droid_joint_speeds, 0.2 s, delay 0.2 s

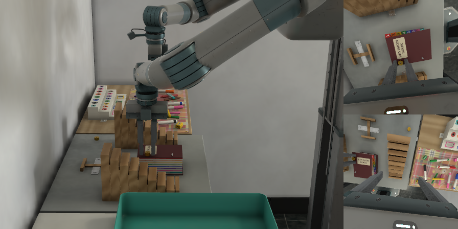R joints 52 43 -69 114 62 -95 65, 516 -216 213, 0 0 -100, -1 -100 0, 128. L joints 60 20 -96 90 61 -74 -17, 536 49 81, 0 0 -100, -100 6 0, 27. Torso joints 903. Base. Camera 477 1567 760, -1 -94 -34, -100 1 1

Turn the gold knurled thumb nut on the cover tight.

[0.00, 0.00, 0.00, 0.00, 0.00, 0.00, 0.00, 0.00, -0.28, -0.02, 0.42, -0.01, -0.24, -0.28, 1.95, 0.79, 0.000, 0.000, 0.000, 0.00]
